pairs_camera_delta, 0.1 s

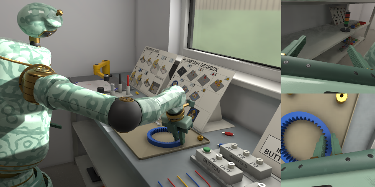R 155 186 1052, 20 83 53, 78 19 -60, 16. L -487 224 1480, 95 17 -28, -33 51 -80, 110. Base. Camera 1276, 1 -95 -30

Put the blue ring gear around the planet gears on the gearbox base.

R: position x=-1 y=-5 z=-1 rotation rx=+0.0 ry=+0.1 rz=-0.1 grip=-16 | L: position x=+0 y=+0 z=+0 | base forward=+0 left=+0 turn_left=+0.0
